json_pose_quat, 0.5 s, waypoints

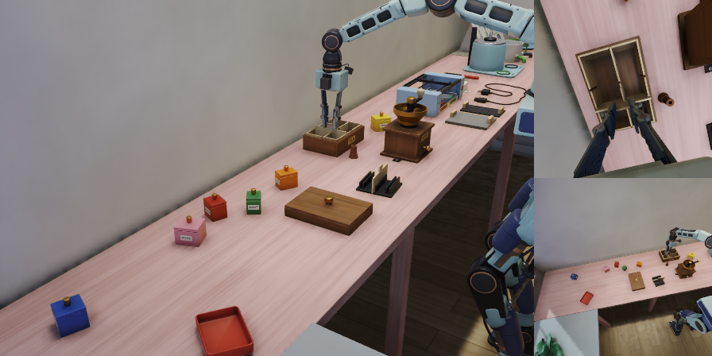R 693 97 867, 1 0 -100, -100 5 -1, 27. Base. Camera -99 1704 1504, 50 -75 -43, -84 -54 -3
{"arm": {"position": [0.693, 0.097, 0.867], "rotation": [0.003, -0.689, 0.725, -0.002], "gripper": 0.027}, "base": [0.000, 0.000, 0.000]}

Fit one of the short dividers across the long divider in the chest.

{"arm": {"position": [0.693, 0.097, 0.854], "rotation": [0.003, -0.689, 0.725, -0.001], "gripper": 0.000}}
